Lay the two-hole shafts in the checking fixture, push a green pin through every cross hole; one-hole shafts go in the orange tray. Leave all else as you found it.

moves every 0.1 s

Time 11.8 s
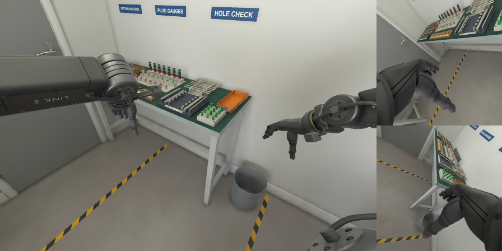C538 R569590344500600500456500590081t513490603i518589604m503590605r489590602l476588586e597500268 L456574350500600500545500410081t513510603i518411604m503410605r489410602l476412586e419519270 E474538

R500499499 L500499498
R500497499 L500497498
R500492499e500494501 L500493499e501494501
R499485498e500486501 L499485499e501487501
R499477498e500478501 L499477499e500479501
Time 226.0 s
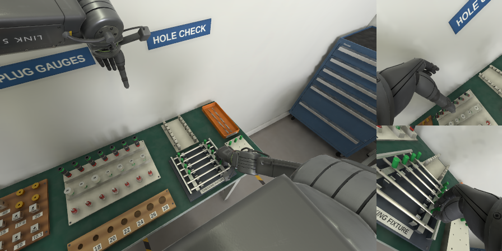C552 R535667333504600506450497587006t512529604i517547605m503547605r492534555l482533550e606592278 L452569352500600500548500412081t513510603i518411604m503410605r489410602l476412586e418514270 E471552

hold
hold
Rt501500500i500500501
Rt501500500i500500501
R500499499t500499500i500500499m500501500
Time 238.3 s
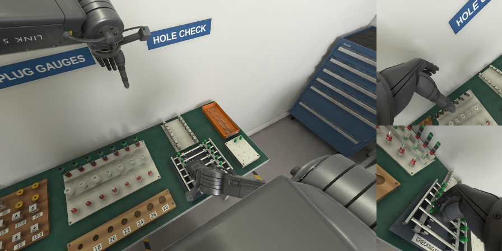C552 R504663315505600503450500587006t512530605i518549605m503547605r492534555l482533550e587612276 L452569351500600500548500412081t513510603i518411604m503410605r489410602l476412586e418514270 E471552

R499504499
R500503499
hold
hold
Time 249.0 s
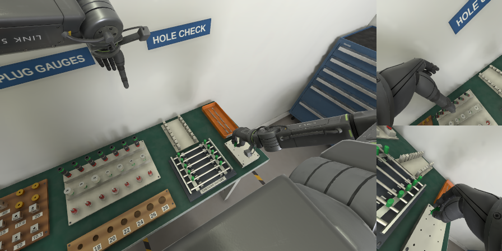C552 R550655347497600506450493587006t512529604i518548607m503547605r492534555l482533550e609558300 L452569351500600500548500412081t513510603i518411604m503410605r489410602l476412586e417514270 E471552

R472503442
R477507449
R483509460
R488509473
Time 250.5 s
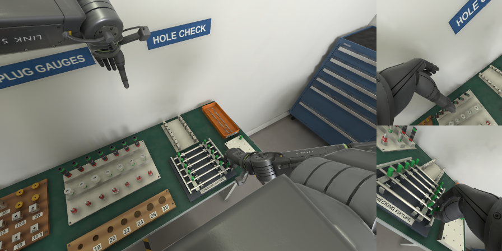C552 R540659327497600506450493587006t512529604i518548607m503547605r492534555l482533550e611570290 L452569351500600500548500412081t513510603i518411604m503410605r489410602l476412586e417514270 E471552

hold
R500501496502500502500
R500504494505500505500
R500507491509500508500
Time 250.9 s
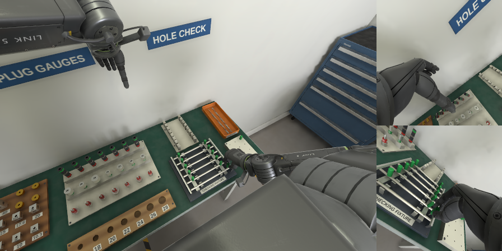C552 R540660326494599509451489586006t512529604i518548607m503547605r492534555l482533550e612571288 L452569351500600500548500412081t513510603i518411604m503410605r489410602l476412586e417514270 E471552

R500509489512500511500
R501509490512500511500
R501508491510500509500
R501505494507500505500
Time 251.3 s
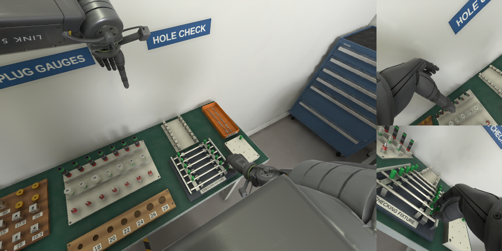C552 R540663324483596520453474584006t512529604i518548607m503547605r492534555l482533550e613579274 L452569351500600500548500412081t513510603i518411604m503410605r489410602l476412586e417514270 E471552

hold
hold
hold
R500499499
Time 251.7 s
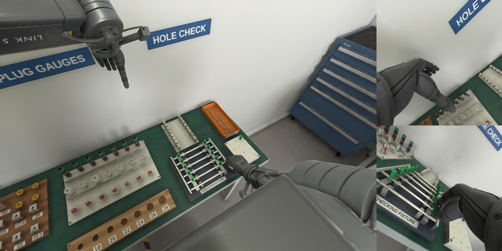C552 R540663324482596522453471584006t512529604i518548607m503547605r492534555l482533550e613582269 L452569352500600500548500412081t513510603i518411604m503410605r489410602l476412586e417514270 E471552

hold
hold
R500501499
R499503500
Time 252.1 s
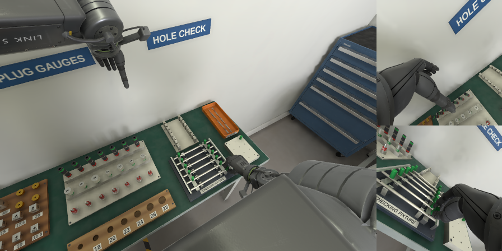C552 R540663324482596522453471584006t512529604i518548607m503547605r492534555l482533550e613582269 L452569352500600500548500412081t513510603i518411604m503410605r489410602l476412586e417514270 E471552

R499504500
R499503500
R500502499
Rt500501500i500504500m501500501
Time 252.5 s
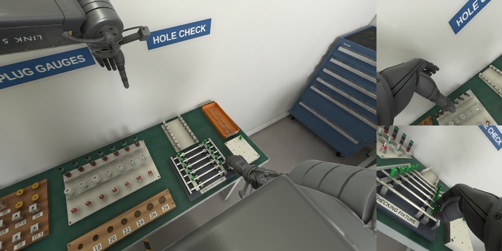C552 R540664324482596522453471583005t512529604i518548607m503547605r492534555l482533550e612583268 L452569352500600500548500412081t513510603i518411604m503410605r489410602l476412586e417514270 E471552

Rt501502500i499508500
Ri498508500m501500501
Rt501503500i499503499m501499501
Rt500501500i500496499m500499500
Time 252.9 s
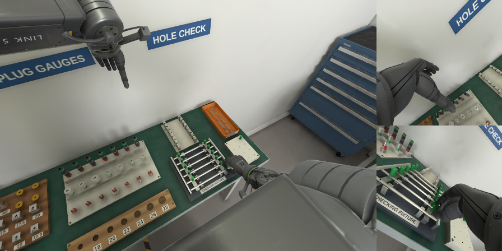C552 R540665324482596522453471583007t513531605i517554606m504547606r492534555l482533550e612583268 L452569352500600500548500412081t513510603i518411604m503410605r489410602l476412586e417514270 E471552

Ri501494499
Rt499499500i501492499m499500499
Rt499498499i501490498
Rt500499499i500490498
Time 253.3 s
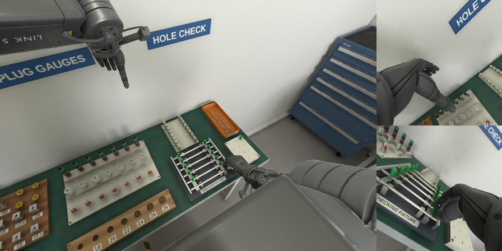C552 R540664324482596522453471583007t511527605i519547605m503547605r492534555l482533550e612583268 L452569352500600500548500412081t513510603i518411604m503410605r489410602l476412586e417514270 E471552

R500498499t501502499i499490498
R499496499t502506498
R499492500499500499500t503510498i498496498
R499489501497500497500
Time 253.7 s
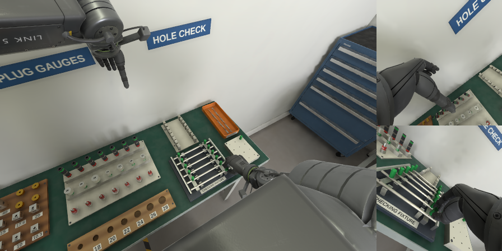C552 R540663324482596522453472584007t511526605i517546606m503547605r492534555l482533550e612582269 L452569352500600500548500412081t513510603i518411604m503410605r489410602l476412586e417514270 E471552

R499487504493500494500
R499488506489500490500
R500490507487500489500
R501493506488500489500
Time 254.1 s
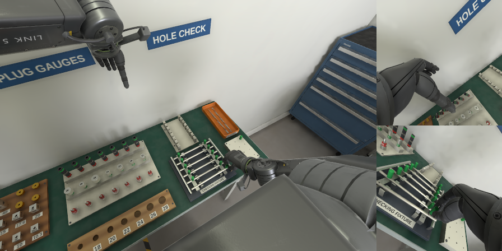C552 R540660326491599511451486586007t512528605i516548606m503547605r492534555l482533550e613574283 L452569352500600500548500412081t513510603i518411604m503410605r489410602l476412586e417514270 E471552

R501495503492500492500
hold
R500498499498500498500
hold
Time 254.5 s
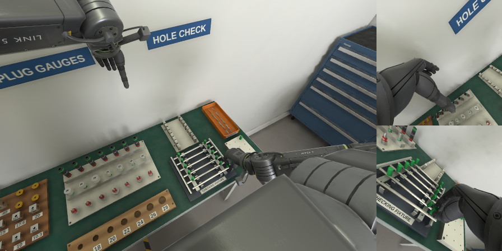C552 R541659327497600506450493587007t512528605i516548606m503547605r492534555l482533550e612571289 L452569351500600500548500412081t513510603i518411604m503410605r489410602l476412586e417514270 E471552

hold
hold
hold
R499498499
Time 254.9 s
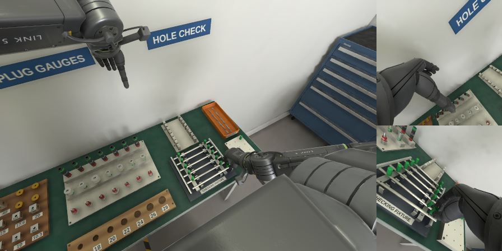C552 R540659327497600505451494587007t512528605i516548606m503547605r492534555l482533550e611571289 L452569351500600500548500412081t513510603i518411604m503410605r489410602l476412586e417514270 E471552

R498498499
R497498499
R497498499
hold
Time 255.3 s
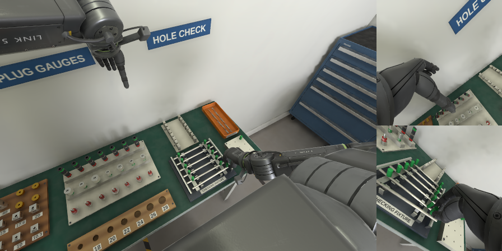C552 R540659327497600505450494587007t512528605i516548606m503547605r492534555l482533550e611571290 L452569351500600500548500412081t513510603i518411604m503410605r489410602l476412586e417514270 E471552

hold
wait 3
R499500498501500501500
R498500497
R497502495501500503500
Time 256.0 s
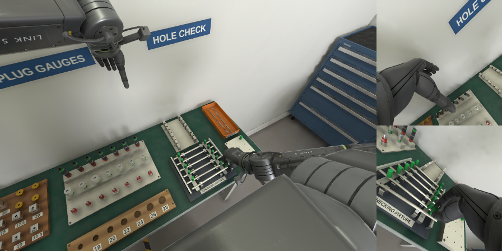C552 R539659327496600506451493587007t512528605i516548606m503547605r492534555l482533550e611571289 L452569351500600500548500412081t513510603i518411604m503410605r489410602l476412586e417514270 E471552

R497503494501500504500
R498505495501500505500
R499506497500500506500
R501506499499500506500
